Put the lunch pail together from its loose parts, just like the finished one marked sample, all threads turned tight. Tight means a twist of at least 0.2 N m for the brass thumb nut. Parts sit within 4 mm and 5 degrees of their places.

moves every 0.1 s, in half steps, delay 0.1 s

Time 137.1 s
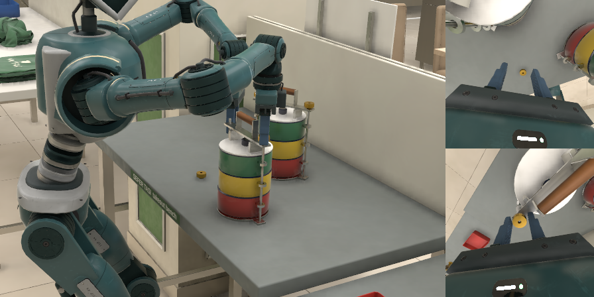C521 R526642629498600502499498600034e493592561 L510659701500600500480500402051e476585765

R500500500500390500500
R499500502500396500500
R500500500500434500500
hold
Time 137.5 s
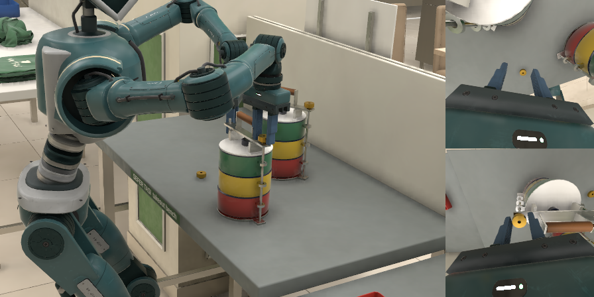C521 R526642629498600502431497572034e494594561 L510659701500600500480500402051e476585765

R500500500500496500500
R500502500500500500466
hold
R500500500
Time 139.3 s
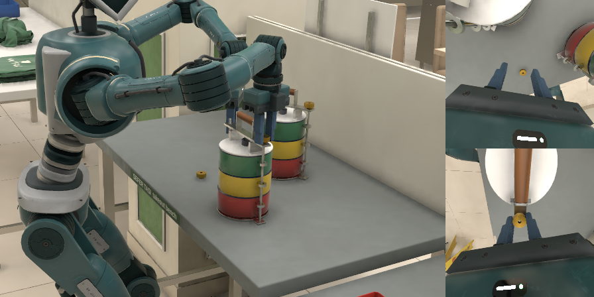C521 R526642628498600502579500561026e492589561 L510659701500600500480500402051e476585765

R499500502499610502500e497486503
R500500500499610502500
R500500500499612502500
R500500500499612502500e496484505
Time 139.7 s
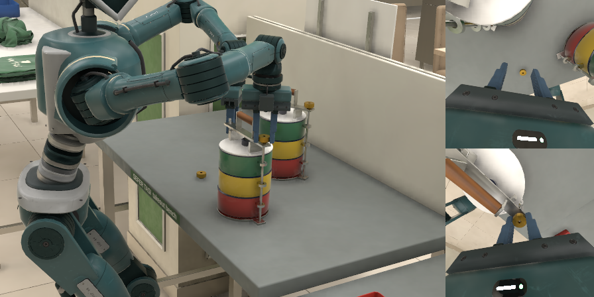C521 R526642628498600502599502484026e491586561 L510659701500600500480500402051e476585765

R502500501499610502500
R502500501499610502500
R502500501500612500500e496482505
R502500501500612500500
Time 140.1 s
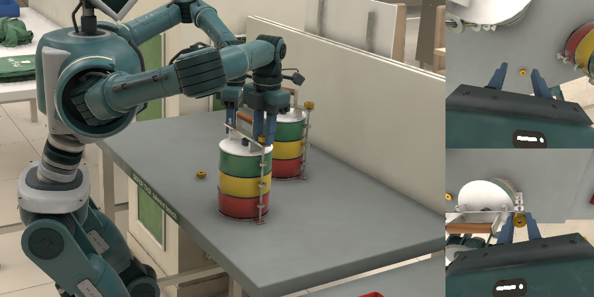C521 R526642628498600502557503418026e491583562 L510659701500600500480500402051e476586765

R502500501500610500500
R503500499500610500500
R503500499499612502500e492478508
R503500499499612502500
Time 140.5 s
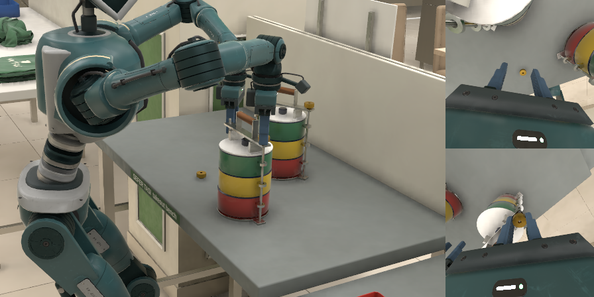C521 R526642629498600502480502402026e490580563 L510659701500600500480500402051e476585765

R501500498497612501500
R501500498497610501500
R501500498497610501500
R501500498497610501500e493474512
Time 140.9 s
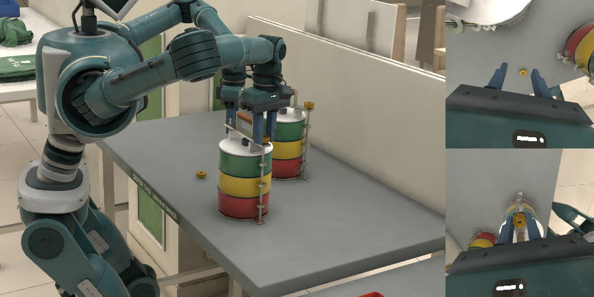C521 R526642629498600503415500447026e488576564 L510659701500600500480500402051e476585765

R502500496497604501500
R502500496499566502500
R501500498499526502500
hold
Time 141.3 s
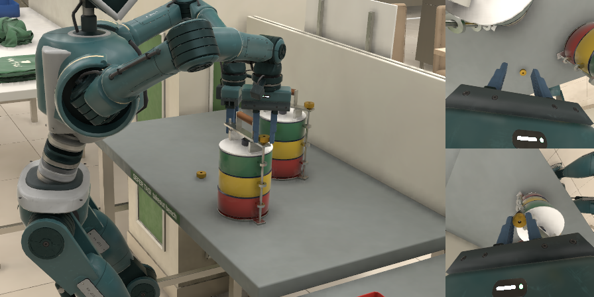C521 R526642629498600502401498513026e487572566 L510659701500600500480500402051e476585765

hold
R499500497499500502510
R499500497499500502508
R501500498
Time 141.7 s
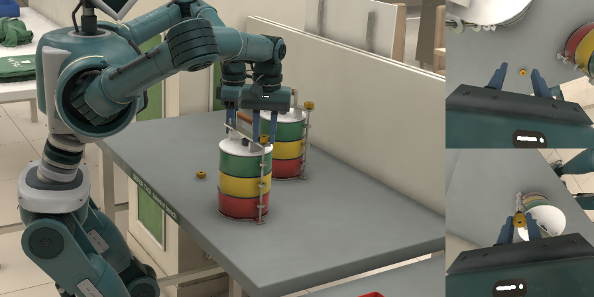C521 R526642629498600502401498515030e487572566 L510659701500600500480500402051e476585765

R500500500500498500500
R500500500500490500500
R500500500500454500500
R500500500500414500500
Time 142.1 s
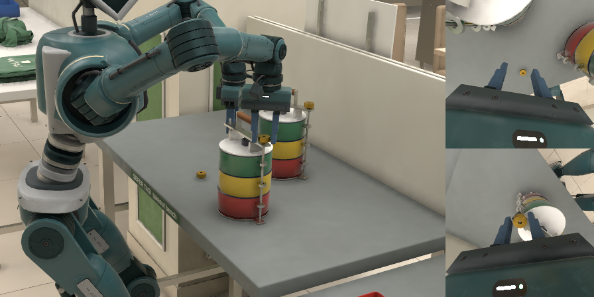C521 R526642629498600502401498513034e487572566 L510659701500600500480500402051e476585765

R500500500500394500500
R500500500500390500500e505516493
R500500500502390501500
R500500500501390498500
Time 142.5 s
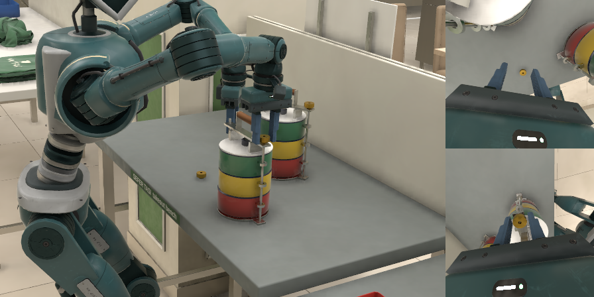C521 R526642628498600502416499446034e488576564 L510659701500600500480500402051e476585765

R500500500501388498500
R500500500500388500500e506514496
R500500500500390500500
R499500502502390501500
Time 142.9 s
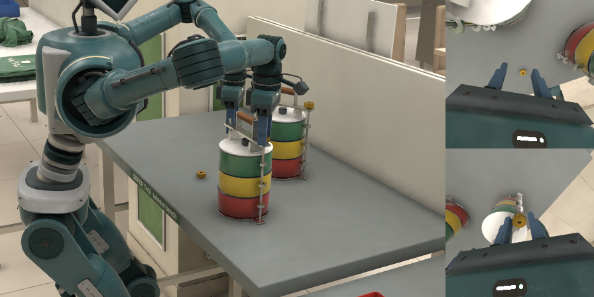C521 R526642628498600502481501402034e490580563 L510659701500600500480500402051e476585765

R500500500502388501500
R502500501501388498500e503512497
R500500500501390498500
R500500500500390500500
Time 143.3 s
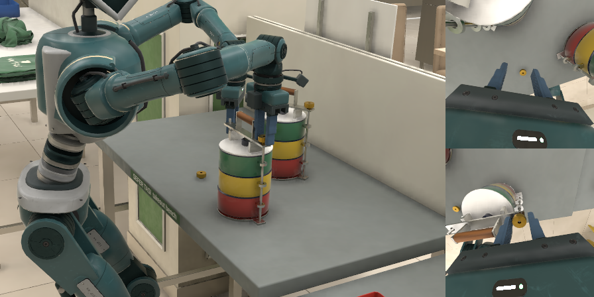C521 R526642628498600502558503419034e491583562 L510659701500600500480500402051e476585765

R500500500500390500500
R500500500500390500500e503512497
R500500500502388501500
R500500500502388501500
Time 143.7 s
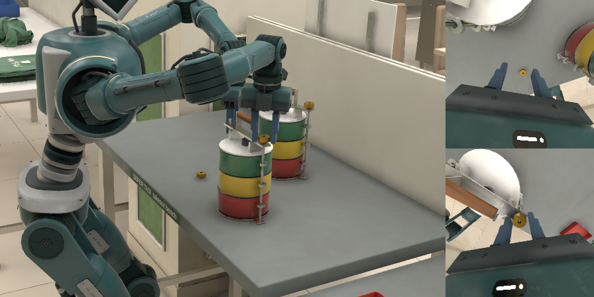C521 R526642628498600502599502486034e492587561 L510659701500600500480500402051e476585765

R500500500500390500500e503510499
R499498502501390498500
R499498502500388500500
R500500500500388500500
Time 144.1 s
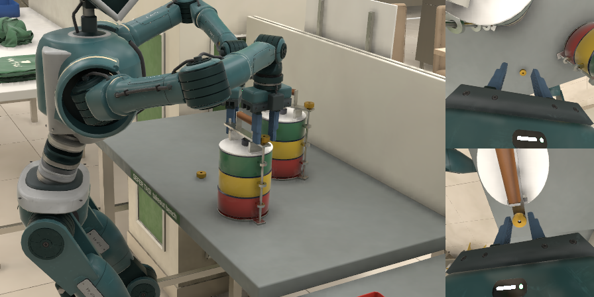C521 R526642629498600502579500562034e492589561 L510659701500600500480500402051e476586765

R500502500500390500500e503508499
R500500500500390500500
R500498500500390500500
R500500500502388501500
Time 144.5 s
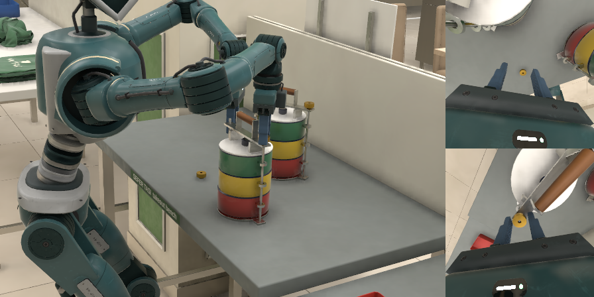C521 R526642629498600501509499600034e493592561 L510659701500600500480500402051e476585765

R500500500502388501500e501506498
R500500500500396500500
R500498500501434498500
hold
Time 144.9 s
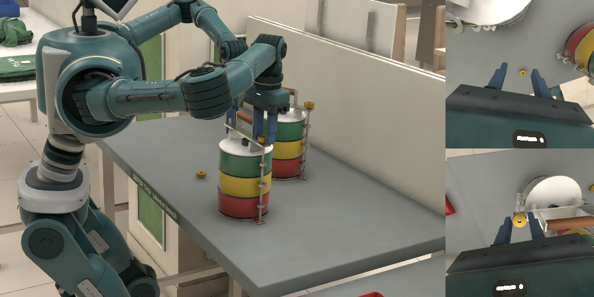C521 R526642629498600502435497576034e494594561 L510659701500600500480500402051e476585765

hold
R500500500500500500466
hold
hold
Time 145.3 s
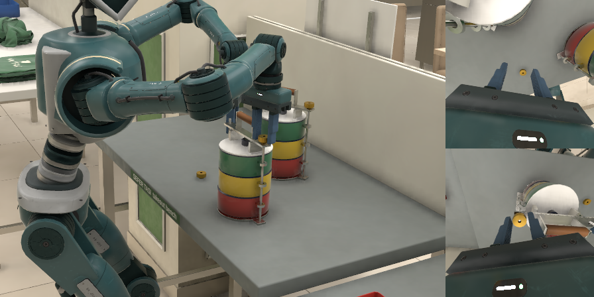C521 R526642628498600502427497569032e494594561 L510659701500600500480500402051e476585765

hold
hold
hold
R500500500499546502500
R500500500499590502500
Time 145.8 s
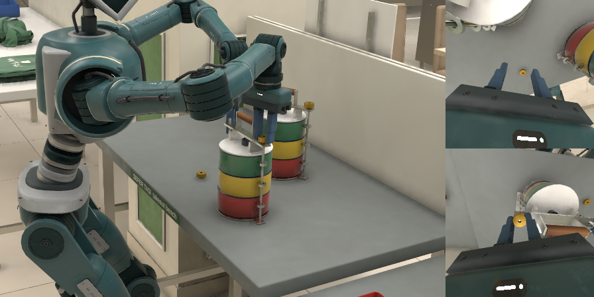C521 R526642628498600502427497569025e494594561 L510659701500600500480500402051e476585765

R500500500500610500500e496486500
R500502500498610499500
R500502500497612501500
R500502500499612502500e497488501
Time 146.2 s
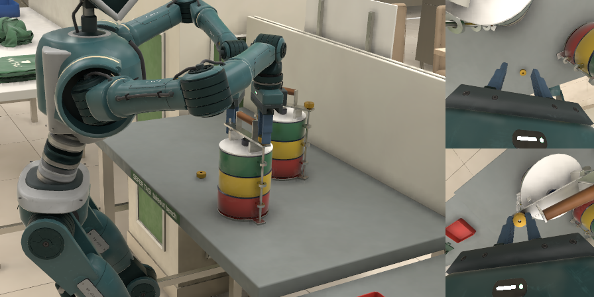C521 R526642628498600502491498600024e493592561 L510659701500600500480500402051e476585765

R500502500499612502500
R500502500499610502500
R500502500499610502500e497486503
R500502500499612502500
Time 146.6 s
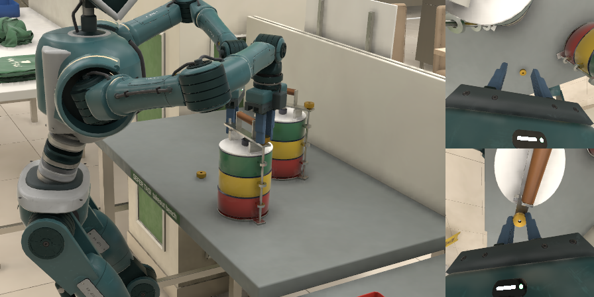C521 R526642628498600502566500575024e493590561 L510659701500600500480500402051e476585765

R500502500499612502500
R500502500499612502500
R500502500499610502500e496484505
R500502500499610502500
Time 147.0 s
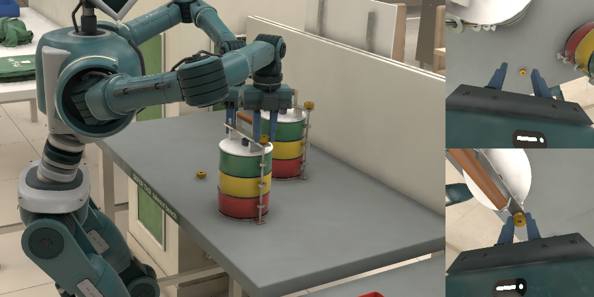C521 R526642628498600502600501504024e492588561 L510659701500600500480500402051e476585765

R500502500499612502500
R500502500499612502500e498484506
R500502500499612502500
R500502500499612502500
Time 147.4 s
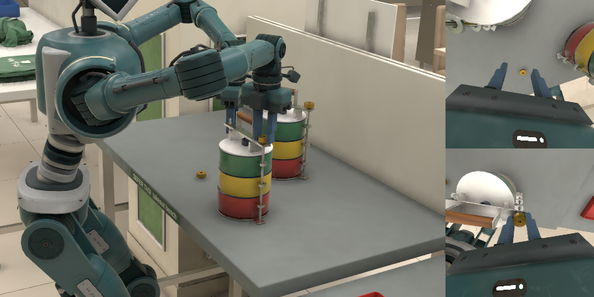C521 R526642628498600502572502430024e491584562 L510659701500600500480500402051e476585765

R500502500499610502500e496484505
R500502500499610502500
R501502498499612502500
R501502498499612502500e493480506
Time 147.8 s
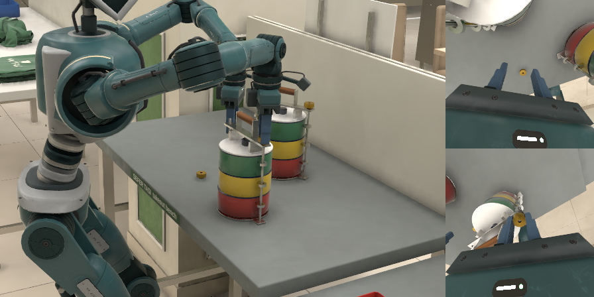C521 R526642629498600502499502400024e490581563 L510659701500600500480500402051e476585765

R501502498499612502500
R501502498497610501500
R501502498497610501500
R501502498499612502500e493478510
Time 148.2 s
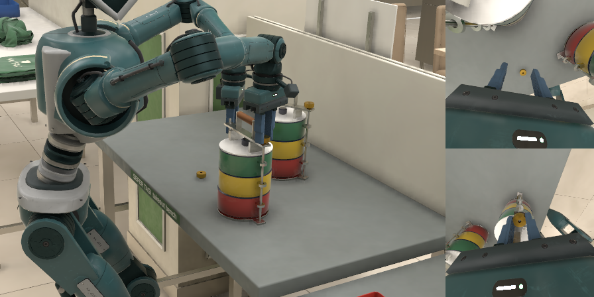C521 R526642629498600502427500432024e488577564 L510659701500600500480500402051e476585765

R501502498499612502500
R501502498499604502500
R501502498499566502500
R501502498499526502500
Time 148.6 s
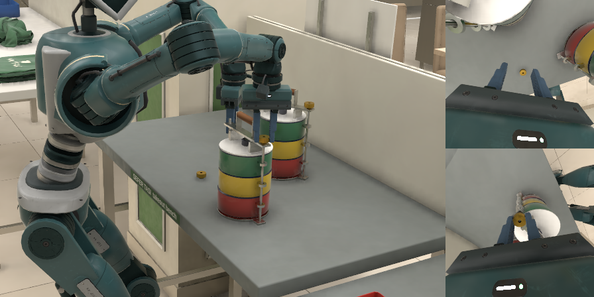C521 R526642629499600502400499504024e487573565 L510659701500600500480500402051e476585765

hold
hold
R501502498499498502510
hold
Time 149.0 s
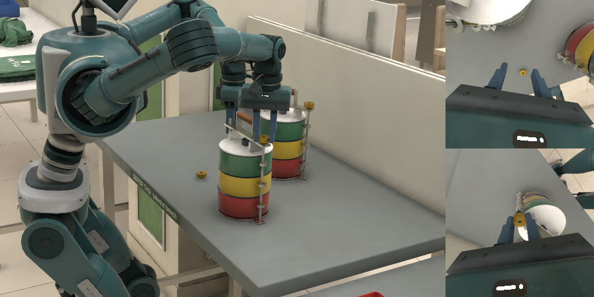C521 R526642629499600502401498516024e486572566 L510659701500600500480500402051e476585765

hold
hold
R498498499500492500500
R500498500500454500500
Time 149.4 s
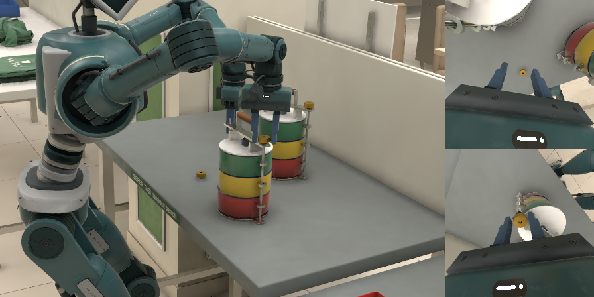C521 R526642628498600502401498516034e487572566 L510659701500600500480500402051e476585765

R500500500500412500500
R502500501500390500500e507518494
R500500500500386500500
R499500502502384501500
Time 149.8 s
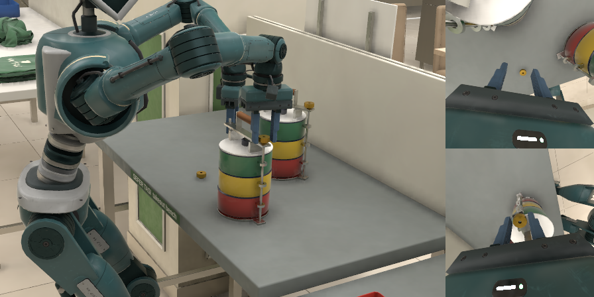C521 R526642628498600502407499463034e488575565 L510659701500600500480500402051e476585765

R500500500502384501500
R500500500501386498500e505516493
R500500500501386498500
R499500502501386498500
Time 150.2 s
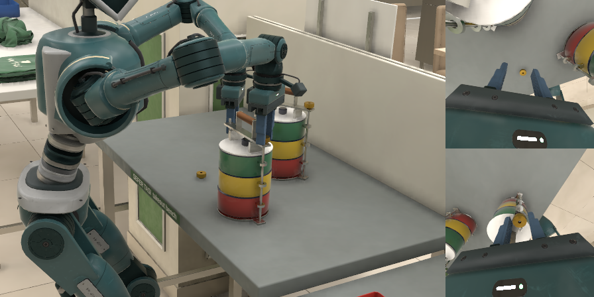C521 R526642628498600502465501406034e489580563 L510659701500600500480500402051e476585765

R500502500500386500500e506516496
R500500500500384500500
R500500500502384501500
R500500500502386501500e503514497
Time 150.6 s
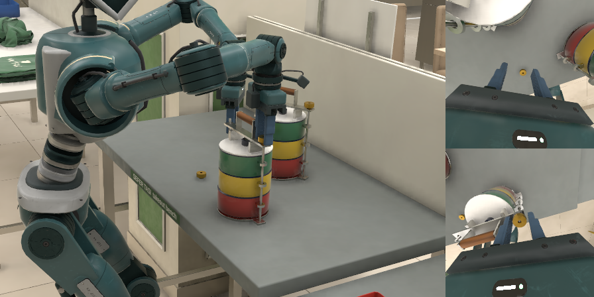C521 R526642629498600501546502411034e491583562 L510659701500600500480500402051e476585765

R500500500500386500500
R500500500501386498500
R500502500500386500500
R500500500500386500500e504510500
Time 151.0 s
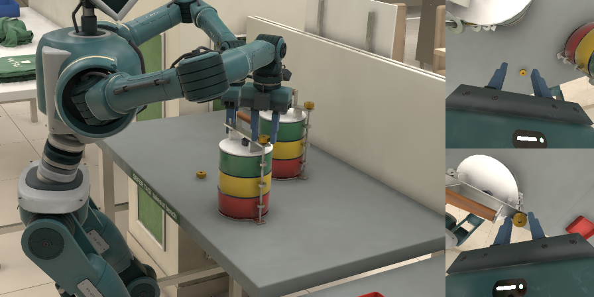C521 R526642629498600502597502475034e492586561 L510659701500600500480500402051e476585765

R500500500500384500500
R500500500502384501500
R500502500502386501500e503510499
R502500501503386499500
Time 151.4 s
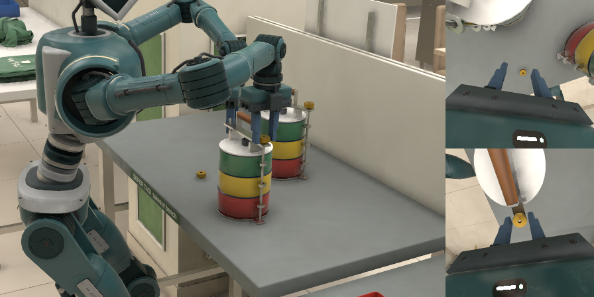C521 R526642628498600502583501556034e493589561 L510659701500600500480500402051e476585765

R499500502501386498500
R500500500500386500500
R500500500500386500500e506512502
R500500500500386500500
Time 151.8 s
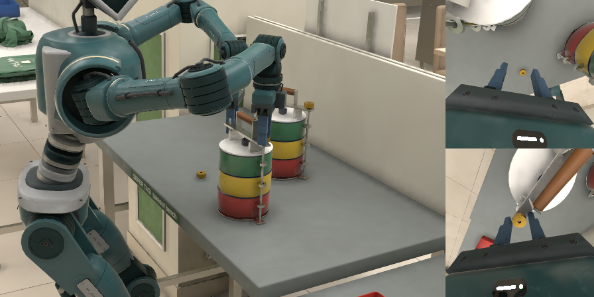C521 R526642629498600502515498599034e493592561 L510659701500600500480500402051e476585765

R500500500500392500500
R500500500500432500500e500500500
R500500500500474500500
hold
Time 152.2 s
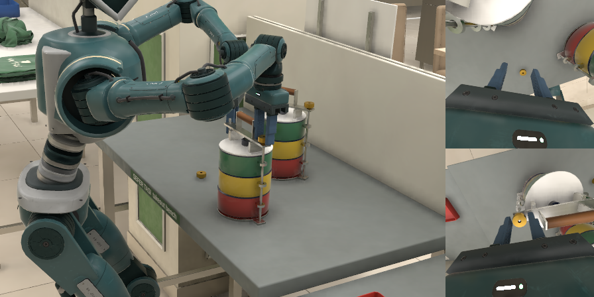C521 R526642628498600502447497585034e494594561 L510659701500600500480500402051e476585765

R500500500500500500466
hold
hold
hold
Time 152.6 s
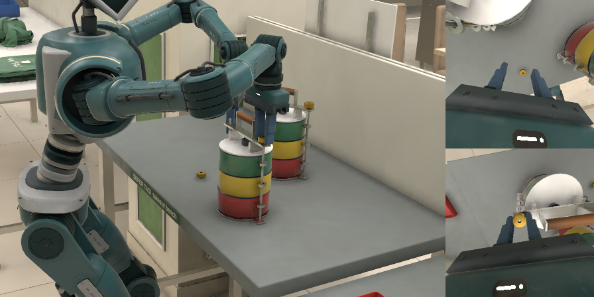C521 R526642628498600502446497584025e494593561 L510659701500600500480500402051e476585765

hold
hold
R500500500500546500500
R500500500500594500500
R500500500500614500500
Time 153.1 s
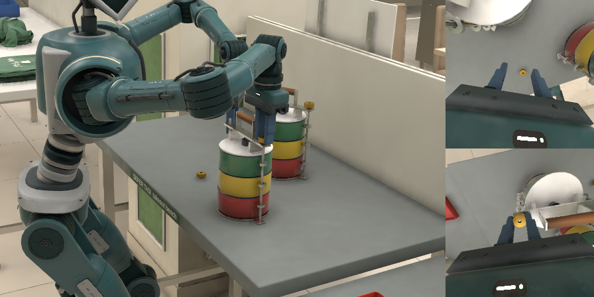C521 R526642628498600502456497590024e494593561 L510659701500600500480500402051e476585765

R500500500500614500500e496486500
R500500500500614500500
R500500500499614502500
R500500500499614502500e497486503
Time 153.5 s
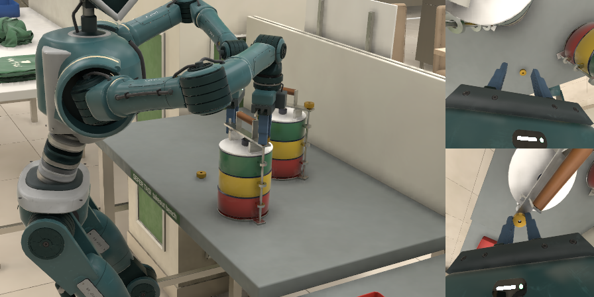C521 R526642628498600502537499593024e493591561 L510659701500600500480500402051e476585765

R500500500499616502500
R500500500497616501500
R500500500499614502500e497484503
R500500500499614502500
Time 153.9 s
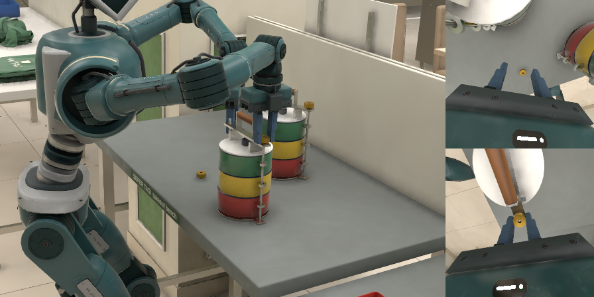C521 R526642628498600502594501535024e492589561 L510659701500600500480500402051e476586765

R500500500499614502500
R500500500499616502500
R500500500499616502500e497482507
R500500500499614502500
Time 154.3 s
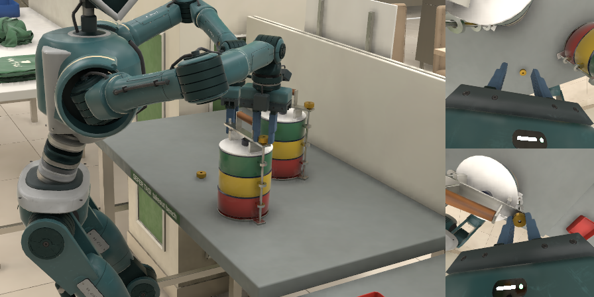C521 R526642628499600502589502454024e491586561 L510659701500600500480500402051e476585765

R500500500499614502500
R500500500499616502500e497482507
R500500500499616502500
R500500500499614502500
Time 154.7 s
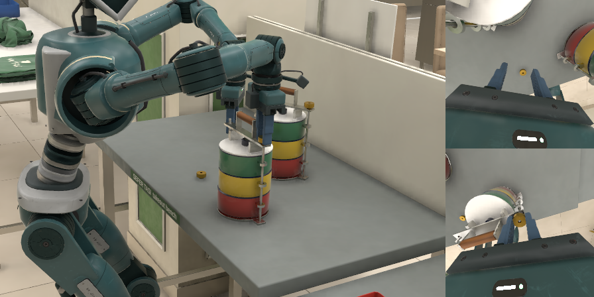C521 R526642629499600502525502403024e490582562 L510659701500600500480500402051e476585765

R501500498499614502500e495482507
R501500498499614502500
R501500498499616502500
R501500498499616502500e492478508
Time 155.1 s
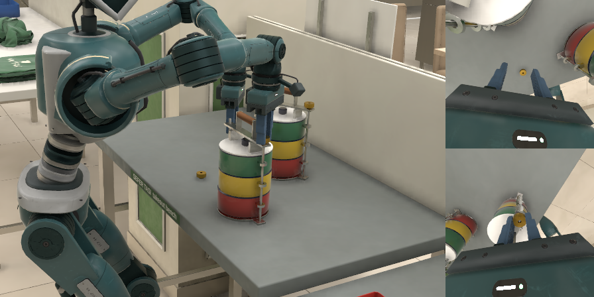C521 R526642629498600502445500416024e489578563 L510659701500600500480500402051e476585765

R501500498499614502500
R501500498499614502500
R501500498499608502500e492478509
R501500498499570502500
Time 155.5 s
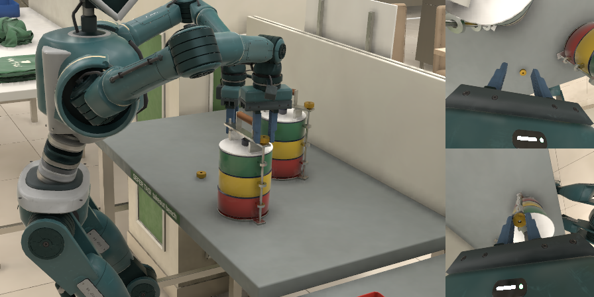C521 R526642629498600502401499485024e488574565 L510659701500600500480500402051e476585765

hold
hold
hold
R499500497499500502510
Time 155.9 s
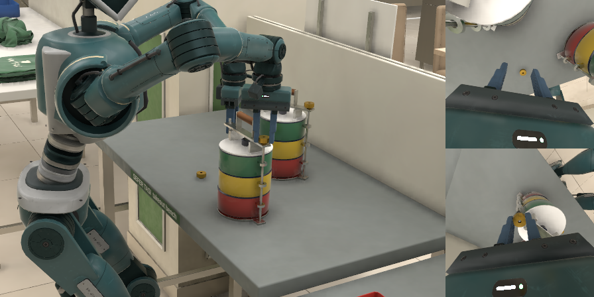C521 R526642629498600502401498515024e487572566 L510659701500600500480500402051e476586765

hold
hold
hold
R500500500500476500500
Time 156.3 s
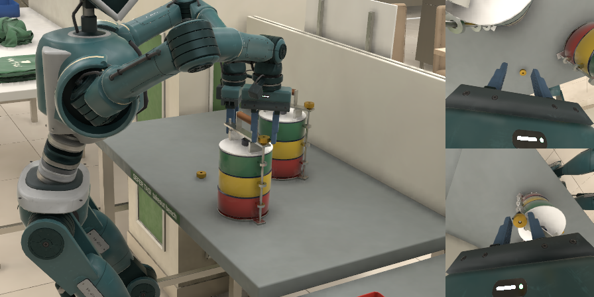C521 R526642628498600502401498516034e487572566 L510659701500600500480500402051e476585765

R500500500502434501500
R500502500502404501500
R502502501501396498500
R502500501501394498500e505514493
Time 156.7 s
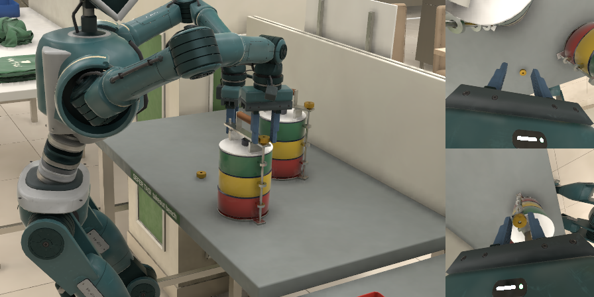C521 R526642628498600502406498467034e488575565 L510659701500600500480500402051e476586765

R500500500500394500500
R500500500500394500500
R500500500500394500500
R500500500500392500500
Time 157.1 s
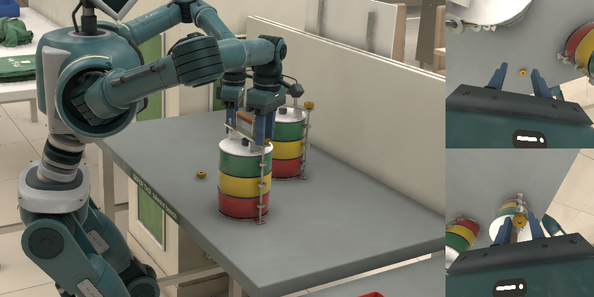C521 R526642628498600502456500410034e489579563 L510659701500600500480500402051e476585765

R499500502502392501500e504514495
R500500500502394501500
R500500500503394499500
R500500500501394498500
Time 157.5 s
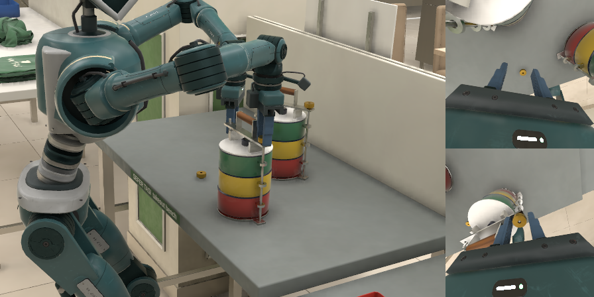C521 R526642628497600502532502405034e490582562 L510659701500600500480500402051e476585765

R500500500500394500500e504510500
R499500502500394500500
R499500502502394501500
R500502500502394501500
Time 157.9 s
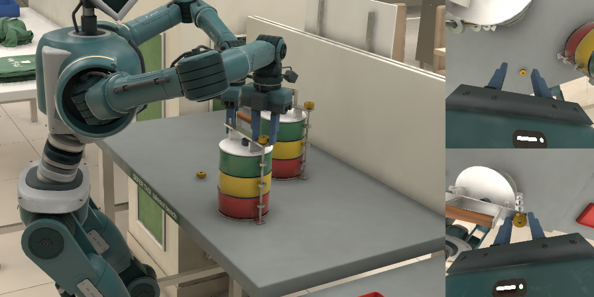C521 R526642629498600502589503455034e491585562 L510659701500600500480500402051e476585765

R501500498501394498500e503508499
R500500500501394498500
R500500500500394500500
R500500500500392500500
